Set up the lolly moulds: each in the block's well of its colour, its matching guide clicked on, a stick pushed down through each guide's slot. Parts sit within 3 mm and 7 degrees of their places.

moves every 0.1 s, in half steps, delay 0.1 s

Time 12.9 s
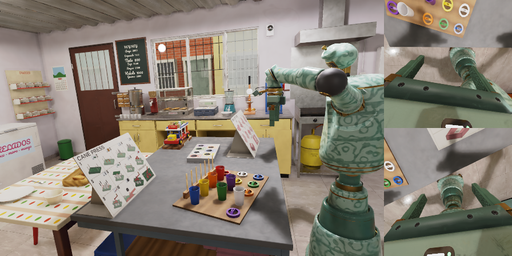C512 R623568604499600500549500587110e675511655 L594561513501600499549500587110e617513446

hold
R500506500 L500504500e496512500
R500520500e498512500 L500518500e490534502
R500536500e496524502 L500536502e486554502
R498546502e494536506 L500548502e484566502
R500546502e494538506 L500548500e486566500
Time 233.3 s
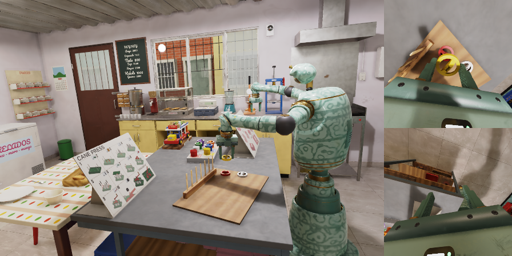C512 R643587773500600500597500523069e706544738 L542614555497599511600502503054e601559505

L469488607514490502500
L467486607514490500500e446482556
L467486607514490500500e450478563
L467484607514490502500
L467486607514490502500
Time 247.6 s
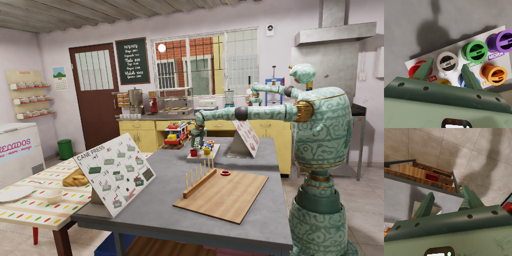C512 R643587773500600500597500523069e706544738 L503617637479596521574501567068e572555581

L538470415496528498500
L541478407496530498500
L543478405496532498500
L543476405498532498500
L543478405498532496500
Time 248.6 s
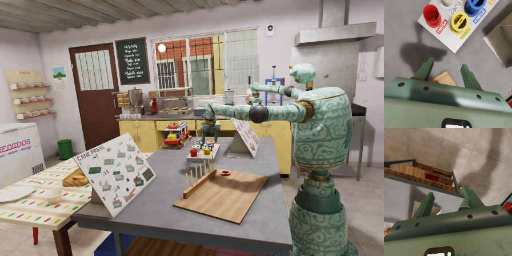C512 R643587773500600500597500523069e706544738 L525601590494597525598501518065e581550528

L541478405500532498500
L543482405500532498500
L543488407500532498500
L539514413502530500500
L532546427502526500500
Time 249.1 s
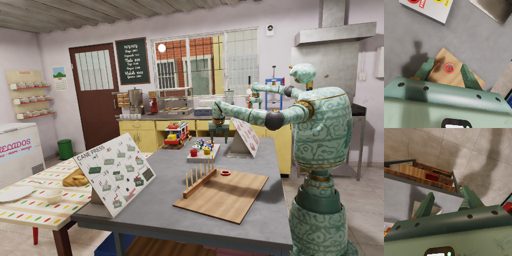C512 R643587773500600500597500523069e706544738 L537596565503596526599500488065e594556511

L519576453500516498500
Re500500498 L509592476e516520488
L502596492500502500500
L500590498
L500568498
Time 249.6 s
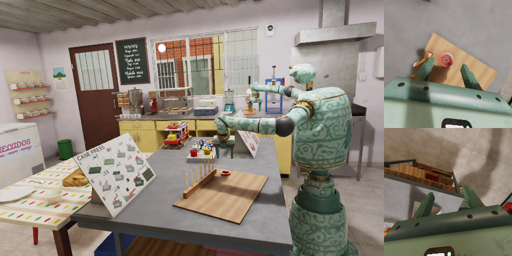C512 R643587773500600500597500523069e706544738 L542617554507596527597500475065e601562505

L500542498
L500520500
hold
hold
hold
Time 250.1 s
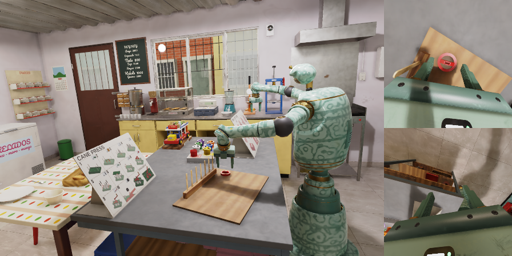C512 R643587773500600500597500523069e706544738 L542627553507596527597500475065e601562505

hold
hold
L502498502
hold
hold
L500500500
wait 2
L500506498
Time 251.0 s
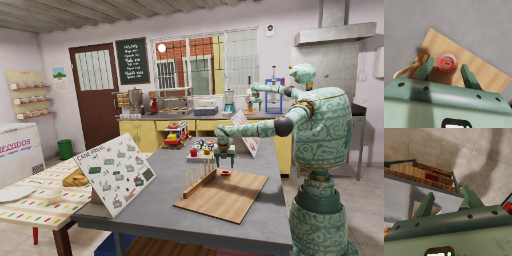C512 R643587773500600500597500523069e706544738 L542627554507596527597500475065e601562505

L500516498
L500530498
L500540498
L500534498
L500522498
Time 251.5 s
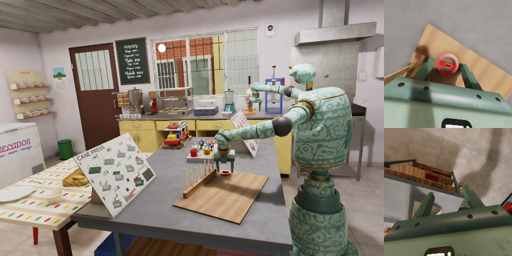C512 R643587773500600500597500523069e706544738 L542635553507596527597500475065e599562506

hold
L502502500
hold
L500498500500500500476
L500498500
hold
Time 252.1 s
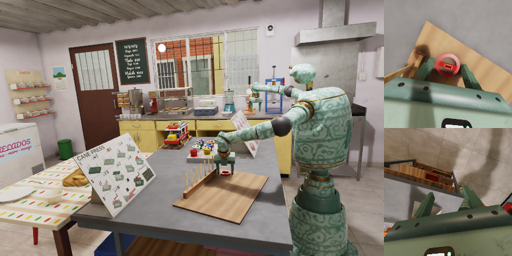C512 R643587773500600500597500523069e706544738 L542637553507596527597500475065e599562507

hold
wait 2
L500482500
L500460500
L500430502500498500500
L500406504500496500500
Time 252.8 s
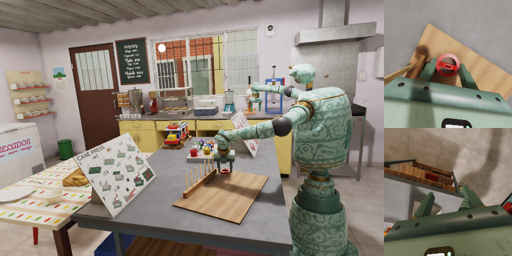C512 R643587773500600500597500523069e706544738 L541633553506596527597500475054e600562506

L496394510498492500500
L489394520498486502500
L481406533498478504500
L475424545498470504500
L471454549498464504500
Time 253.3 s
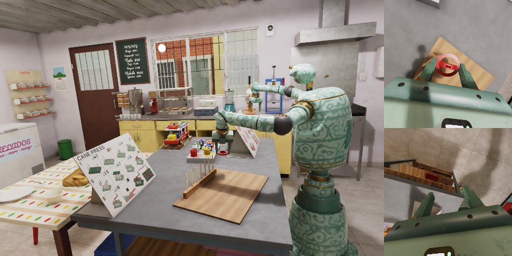C512 R643587773500600500597500523069e706544738 L538606558501597526599503487054e599560507

L469478551498462506500
L469496551500464508500
L471506551502464508500e477486523
L471512549504464508500e477484523
L469512549504464508500e477486525
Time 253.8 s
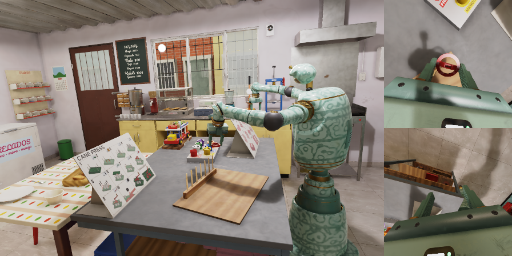C512 R643587773500600500597500523069e706543738 L529600572487597522597508522054e591556514

L469512551506464508500e475490527
L469512551506464508500e475492531
L469512549508464510500e477492531
L471510549508464510500e477490535
L471510549510464508500e477490537
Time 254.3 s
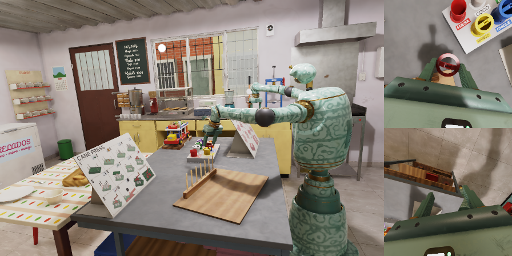C512 R643587773500600500597500523069e706544738 L520604586472594519583514554054e585553522

L471512549510466508500
L469512549510466510500
L469512549512466510500
L471510549514466510500
L471510549514466510500
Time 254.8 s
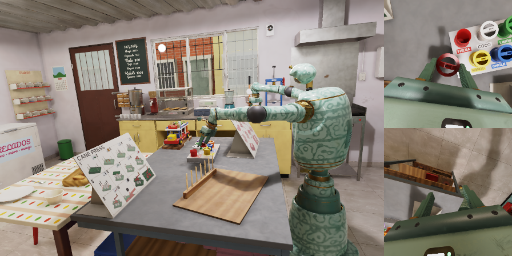C512 R643587773500600500597500523069e706544738 L511608599458589516559514580054e578551534

L469510549516468510500
L469512549516468510500
L471510547516468510500
L473508545516472510500
L481508533514478508500e493498538
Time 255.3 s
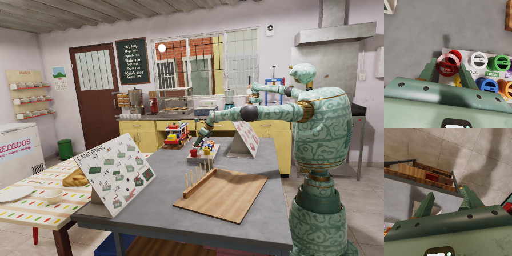C512 R643587773500600500597500523069e706544738 L502611613445583512530506595054e573551548

L487504520510486506500e495496526
L494500510504494504500e498500514
Le500504502
hold
hold
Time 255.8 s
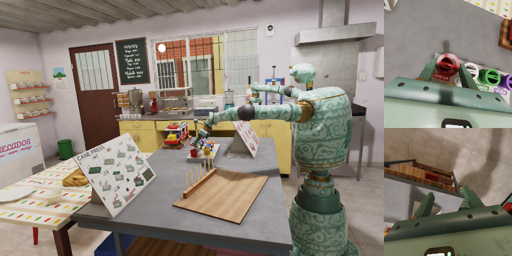C512 R643587773500600500597500523069e706544738 L499612619439579511519500598054e572552555

hold
hold
hold
L500498496
hold
hold
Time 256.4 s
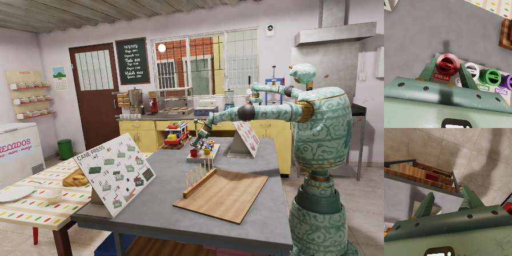C512 R643587773500600500597500523069e706544738 L499612618439579511519501598054e572552554

hold
L502516500500498500500
L502532498500496502500
L500534498
L500530500500500500500
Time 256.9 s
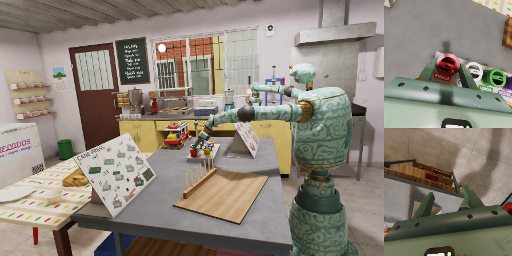C512 R643587773500600500597500523069e706544738 L499617618439578510517501599054e571553555

L496518500500500498500
L492506502498500494500
L492502500496500484500
L494502500495500472500
L496502500493500466500
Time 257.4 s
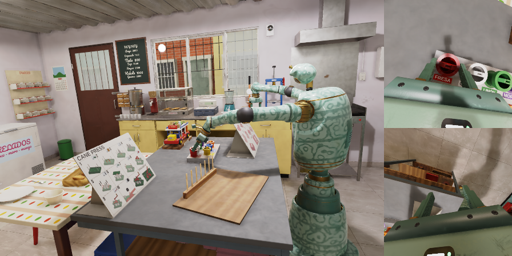C512 R643587773500600500597500523069e706544738 L497620618446584508517501599054e571555559

L500504502493500466500
L502508502495500470500
L504514500495500476500
L504526498496500486500
L504536500
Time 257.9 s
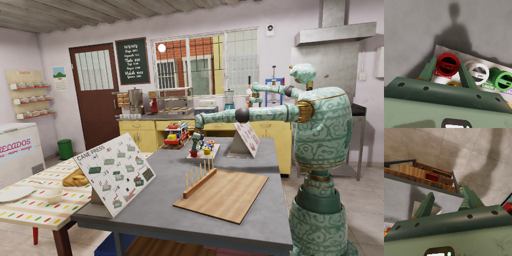C512 R644587773500600500597500524069e706544738 L497622618471596504517501599054e571558574

L504538498
L500536498
hold
hold
L502514498500500500500
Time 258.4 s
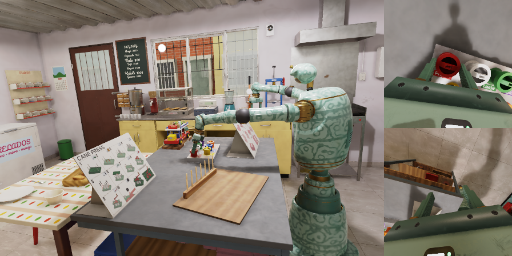C512 R644587773500600500597500524069e706544738 L497624619471596504517501599054e571560575

L502502500500498500515
L500500500
hold
hold
L502494498
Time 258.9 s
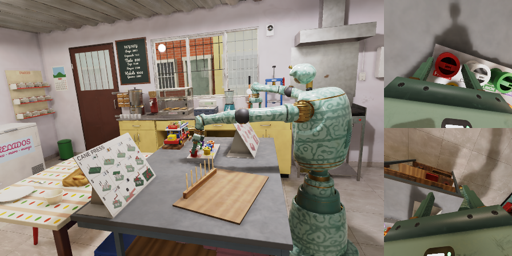C512 R643587773500600500597500523069e706544738 L498624619471596504516501599069e570559574

L500484500
L500468496e500478494
L503450476500502500500e499466470
L503442454500506500460
L500458424502508502460
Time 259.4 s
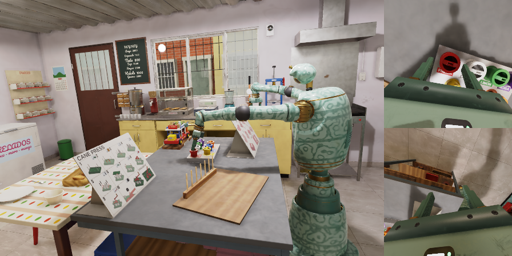C512 R643587773500600500597500523069e706544738 L498616615471596504517501599069e570555571

L501480404502510502463
L501490394502510502500
L501488396502510502500
L503488396502512504500
L503490396502512504500
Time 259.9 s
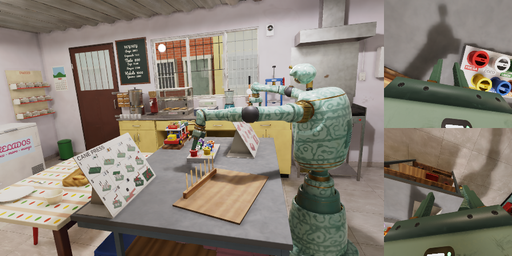C512 R643587773500600500597500523069e706544738 L498610589469595509527500596026e574552545

L501490394502510502500
L501492396500510502500
L503490396500510504500
L503490396502510504500
L501490394502510504500
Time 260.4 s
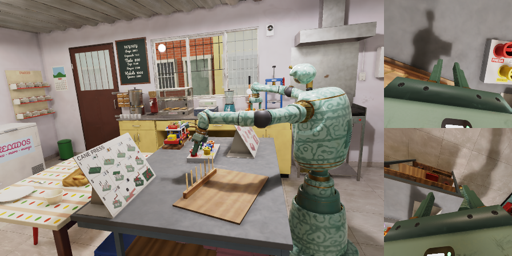C512 R643587773500600500597500523069e706544738 L499608560467593513537500593026e583555525

L501490394500510502500
L503490396500510504500
L503490398502510504500
L501490398502510504500
L501492406500510504500
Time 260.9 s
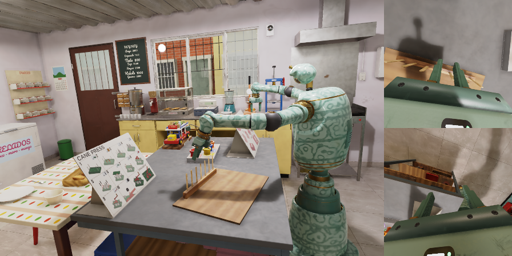C512 R643587773500600500597500523069e706544738 L500605531466592519546499589026e590557515

L502494428500508504500
L501494456
L501496480
L500498494498500500500
hold
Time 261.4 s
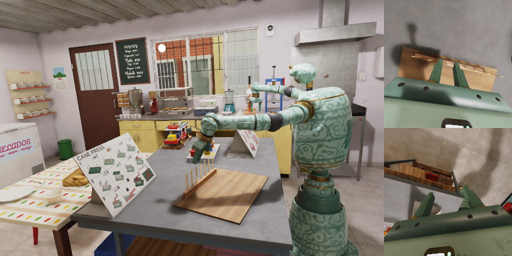C512 R643587773500600500597500523069e706544738 L501603517465591521550500586026e592557513

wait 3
L500500502
hold
hold
L502500500
hold
hold
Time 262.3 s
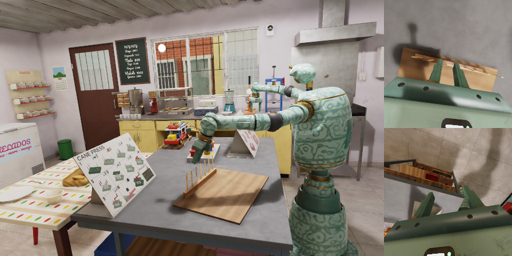C512 R643587773500600500597500523069e706544738 L501604518465591520550500586026e592557513

L498510496
L496522496
L496536496
L496544496
L498538498
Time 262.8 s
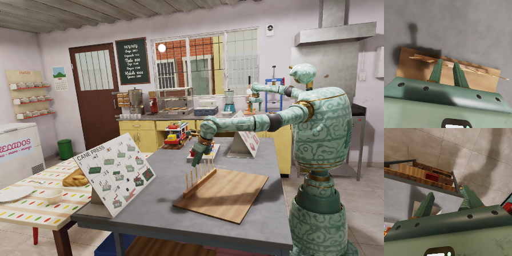C512 R643587773500600500597500523069e706544738 L500608517465592520551500586026e591558514

L500526500
L502514498
hold
hold
L500498500500500500474
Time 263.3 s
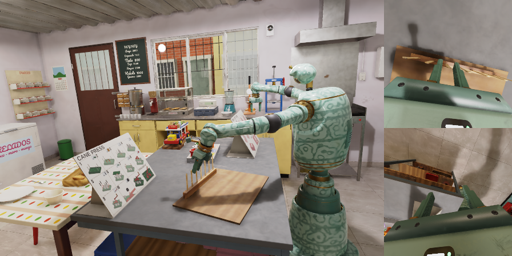C512 R643587773500600500597500523069e706544738 L500615516465591520550500586026e590559515

hold
hold
hold
hold
hold
L502496500
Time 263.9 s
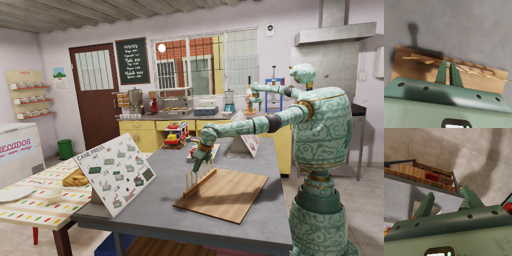C512 R643587773500600500597500523069e706544738 L500615516465591520550500586009e590559515

L502484500
L502466500
L502438500
L502416506
L501416530500498500500e498480502
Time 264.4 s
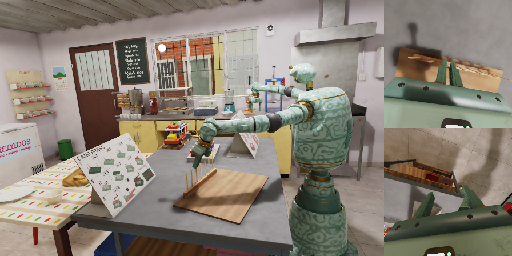C512 R643587773500600500597500523069e706544738 L500607517465591520551500586009e591558514

L500430558500496500500e494482506
L500458582500494500500e494488508
Re500498502 L499484596500492498500e492492510
L499494602500492498500
L499494604502492500500
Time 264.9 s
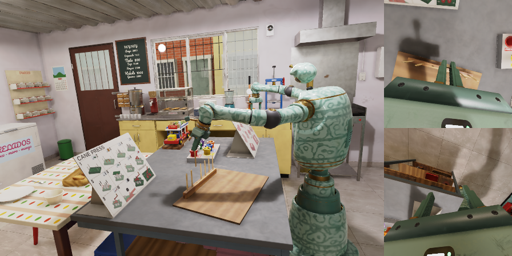C512 R643587773500600500597500524069e706543738 L499593534464592518546501589009e589554516

L499496604502492500500
L501496602500492500500
Re500500502 L501496600500492500500e475484539
L499494600500492500500e473482545
L499492602502492500500e471482551
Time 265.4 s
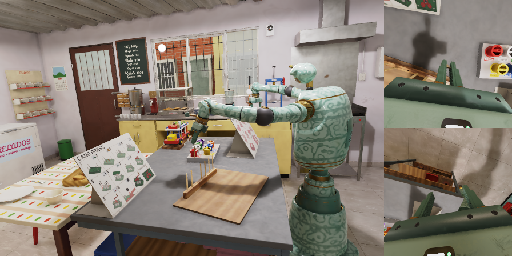C512 R643587773500600500597500524069e706543738 L498592562463592515539501592009e583551524

L501494602502492500500
L501494600500492500500
L501496600500492500500
L499494602500492500500
L499494602500492500500
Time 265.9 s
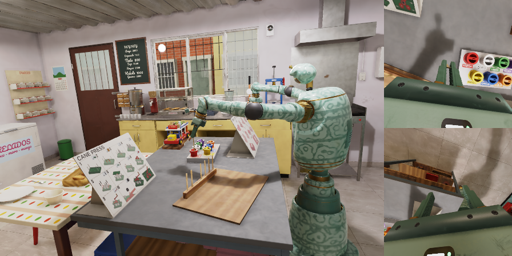C512 R643587773500600500597500523069e706543738 L497590591462592512531500595009e576547541

L501496600502492500500
L501494592502494502500
L500496568500496502500
L501498542500496500500
L501498518
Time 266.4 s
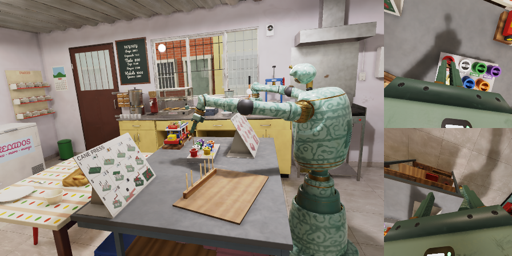C512 R643587773500600500597500523069e706543738 L497590616461592509525501597009e572545562

hold
L500498498
hold
hold
L500504500500502502500
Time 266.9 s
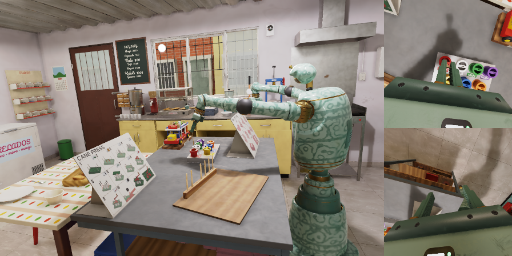C512 R643587773500600500597500523069e706543738 L496589618461592509524500597009e571545565

L500512500500504502500
L500516500
L500518500e498502502
L500518500e500500500
L502516500
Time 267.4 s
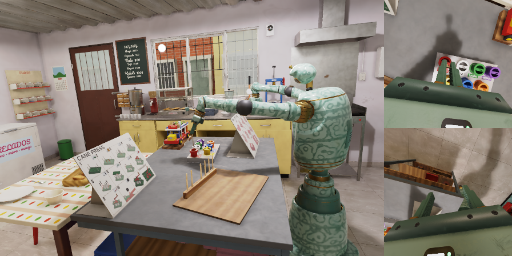C512 R643587773500600500597500523069e706543738 L496593619460591510525501597009e571546565

L502518498
L500516498
L500508500
L502504500
hold
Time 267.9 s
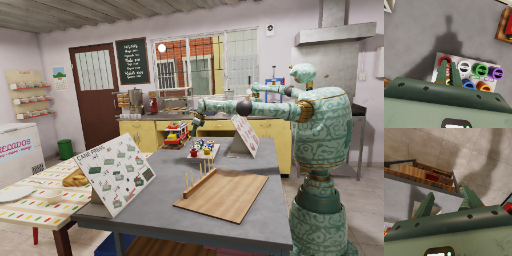C512 R643587773500600500597500523069e706543738 L496597619460591510525501597009e571547564

hold
L500520498
L500538498
L500556500498500498500
L498566500
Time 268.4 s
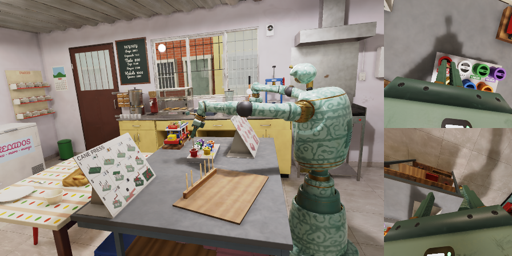C512 R644587773500600500597500524069e706543738 L496600619460591510525500597009e571549564

L498566500
L500558498
L500546498
L500536498
L500522500
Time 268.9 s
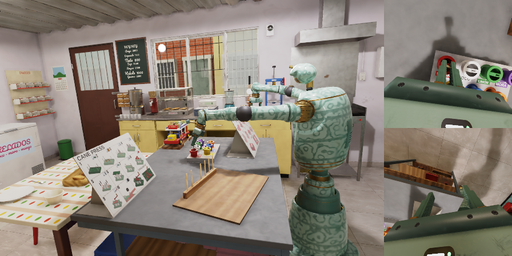C512 R644587773500600500597500524069e706543738 L496614619460591510525501597009e570555565

hold
hold
L500510498
hold
L500504500500500500500
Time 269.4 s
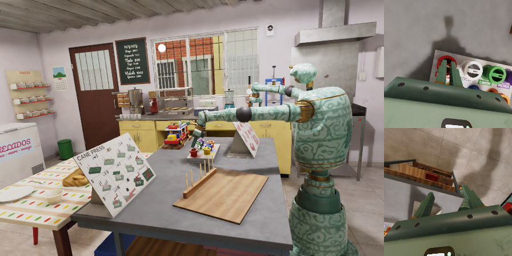C512 R644587773500600500597500523069e706543738 L496615619460591510525501597009e570556565

L500500500500500500515
hold
L500498500
hold
L502494500
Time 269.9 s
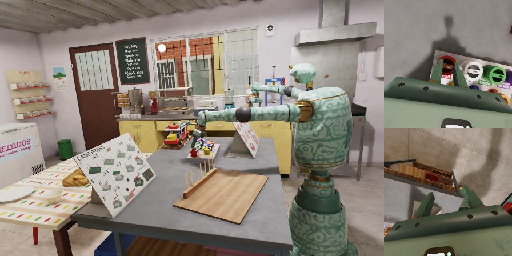C512 R643587773500600500597500523069e706543738 L496615619460591509525501597024e570556565

L502484500
L500468498
L502442490
L503424478500502500503e505460478
L505440448500506500500
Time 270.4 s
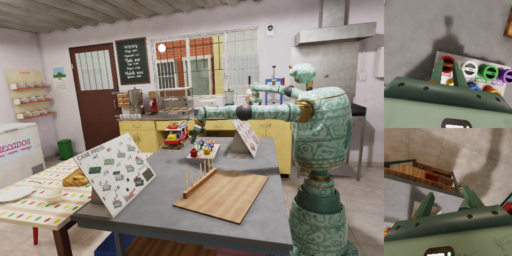C512 R643587773500600500597500523069e706543738 L497606618460591510526501597024e571553563

L508466418500508500500
L507488402500508500500
L507500400500508498500
L509506400500508498500
L509506400500508500500
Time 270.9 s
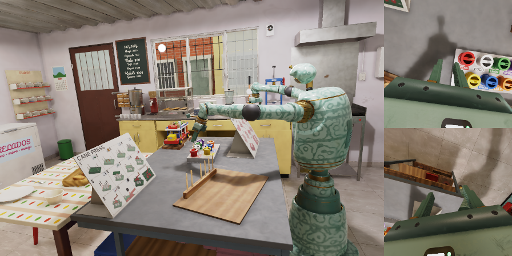C512 R643587773500600500597500524069e706543738 L499600595461591513533501595027e574549543

L509506398500508500500
L509506398500508500500
L507504400500508500500
L507504400500508500500
L509504400500508500500
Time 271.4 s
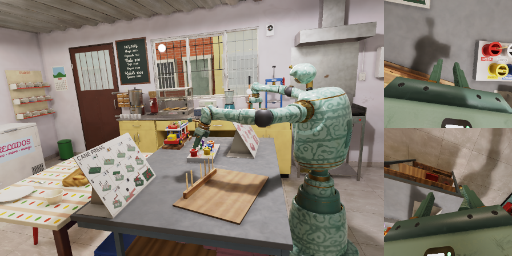C512 R643587773500600500597500523069e706543738 L501601567462591516540500592027e584554524

L509506400500508500500
L509506400500510500500
L509504400500508500500
L509506404500508500500
L507504412500508500500
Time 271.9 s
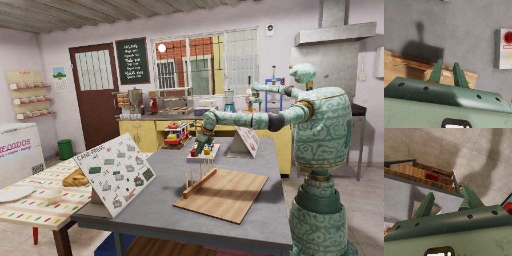C512 R643587773500600500597500523069e706543738 L504603539464591520548500588027e593557512

L506502434
L503502458500502500500
L503500480
L502500494
L500500500498500500500
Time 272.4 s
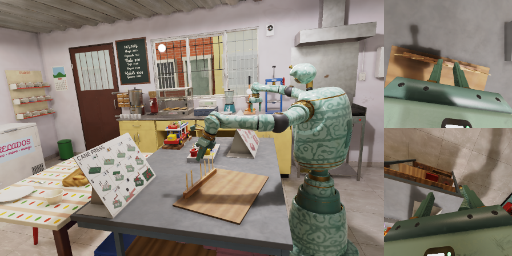C512 R643587773500600500597500523069e706543738 L506604526465591522551499586027e597558509

L500500500
hold
L500508500
L500522500
L500536500
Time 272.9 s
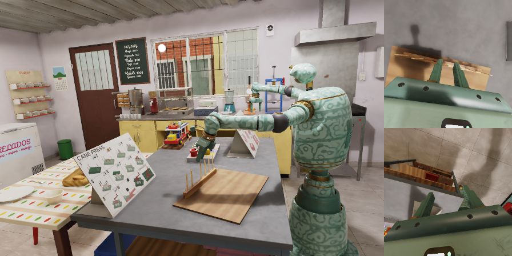C512 R643587773500600500597500523069e706543738 L505605526465591521551500586027e596558509

L500544500
L502538500
L502528500
hold
L500502500
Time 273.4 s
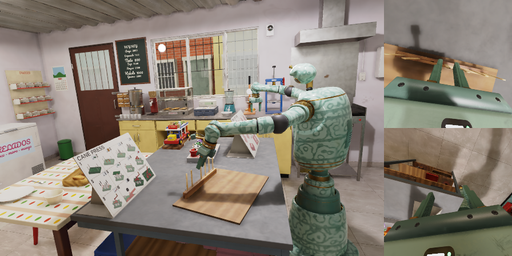C512 R643587773500600500597500523069e706543738 L505615526465591521551500586027e596559509

hold
L502500500500500500473
hold
hold
L500498498
L500490498
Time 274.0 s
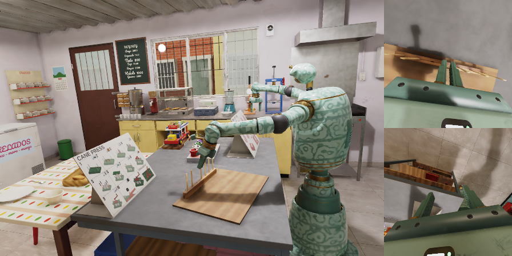C512 R643587773500600500597500523069e706543738 L505615527465591521551500586009e596559509

L500474500
L502448500
L502418502
L502404512
L501402532500498500500
